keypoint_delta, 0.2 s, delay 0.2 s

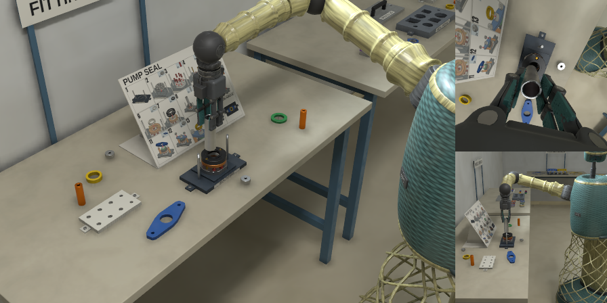R -52 918 1437, -1 100 0, 77 0 -64, 32. Base. Camera 1112, 0 58 81, 100 0 0

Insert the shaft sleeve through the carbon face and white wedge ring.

R508510500508500494495499505
